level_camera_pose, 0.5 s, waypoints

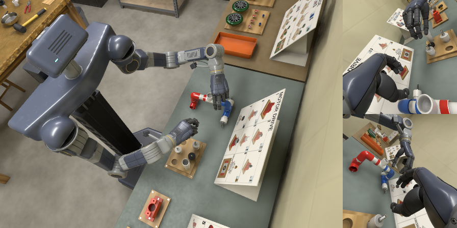R -60 915 415, 46 85 25, 55 -49 67, 47, tips 15 15 124, 24 78 125, 6 77 125, -10 40 66, -22 39 60. L 66 915 547, 6 94 -32, 2 32 95, 47, tips 15 -16 124, 24 -78 125, 7 -78 125, -10 -40 66, -21 -39 60. Base. Camera 1072, -14 87 48, 99 16 0
R485729354546585525555451567047t500500500i500500500m500500500r500500500l500500500 L517729387506594468502532595047t500500500i500500500m500500500r500500500l500500500 B500500500

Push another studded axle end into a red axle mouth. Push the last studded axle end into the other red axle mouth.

R466734345564575517503476597048t500499500i500499500 L500734375529585455557523579047m500499500l501500499
